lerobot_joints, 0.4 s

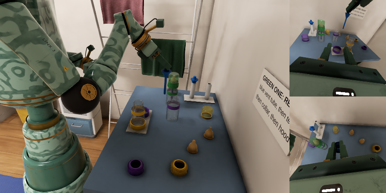R joints 32 16 -44 116 38 -118 -91, 503 -114 272, 71 -6 -70, -8 -100 1, 13. L joints -32 20 -16 121 96 -18 96, 306 100 172, 76 -63 -16, -64 -77 0, 40. Torso joints 455. Base. Camera 258 -738 502, 22 85 -48, 97 -24 2
{"right_j1.pos": 32.2, "right_j2.pos": 16.3, "right_j3.pos": -43.7, "right_j4.pos": 116.3, "right_j5.pos": 37.8, "right_j6.pos": -118.3, "right_j7.pos": -91.3, "right_grip.pos": 12, "left_j1.pos": -32.5, "left_j2.pos": 20.0, "left_j3.pos": -16.1, "left_j4.pos": 120.7, "left_j5.pos": 96.4, "left_j6.pos": -17.9, "left_j7.pos": 96.3, "left_grip.pos": 36, "t1.pos": 455.4, "forward.pos": 0.0, "left.pos": 0.0, "turn_left.pos": 0.0}

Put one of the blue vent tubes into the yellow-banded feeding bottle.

{"right_j1.pos": 22.0, "right_j2.pos": 12.5, "right_j3.pos": -50.2, "right_j4.pos": 127.9, "right_j5.pos": 32.0, "right_j6.pos": -127.4, "right_j7.pos": -86.7, "right_grip.pos": 9, "left_j1.pos": -32.5, "left_j2.pos": 20.0, "left_j3.pos": -16.1, "left_j4.pos": 120.7, "left_j5.pos": 96.3, "left_j6.pos": -17.9, "left_j7.pos": 96.3, "left_grip.pos": 36, "t1.pos": 455.4, "forward.pos": -0.1, "left.pos": 0.0, "turn_left.pos": 0.0}
